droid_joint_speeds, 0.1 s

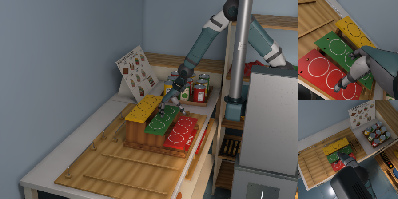R joints -90 35 118 7 0, 46 471 165, 0 -29 -96, 0 96 -29, 96, tips 15 -12 123, 21 106 124, 4 106 125. Torso joints 805. Base. Camera -1525 61 969, 86 29 -41, 33 -94 1

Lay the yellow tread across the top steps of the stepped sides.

[0.01, 0.00, 0.00, 0.00, -0.01, 0.00, 0.000, 0.000, 0.000, 0.000, 0.000, 0.000, 0.000, 0.000, 0.000, 0.000, -0.161, 0.000, 0.00]
